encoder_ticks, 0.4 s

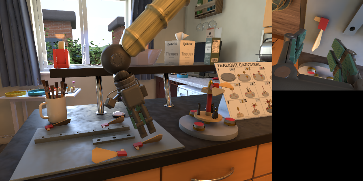R joints 127 20 33 109 119 66 -4, 654 -175 81, -18 -32 -93, 89 -46 -1, 60. Torso joints 712. Base. Camera 293 205 311, 70 -68 -21, -69 -72 0
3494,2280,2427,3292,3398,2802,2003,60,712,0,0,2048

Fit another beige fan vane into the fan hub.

3470,2271,2417,3290,3374,2776,2022,26,712,0,0,2048
